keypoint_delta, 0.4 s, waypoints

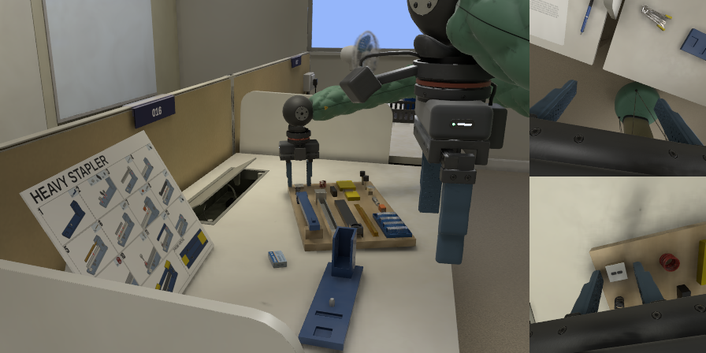R 99 462 1424, 3 100 0, 100 -3 4, 44. L 165 189 456, 0 100 0, 16 0 99, 110. Camera 500, 0 30 95, 100 0 0

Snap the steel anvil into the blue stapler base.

R500500499528499502471501500 L500500500500500500500500500
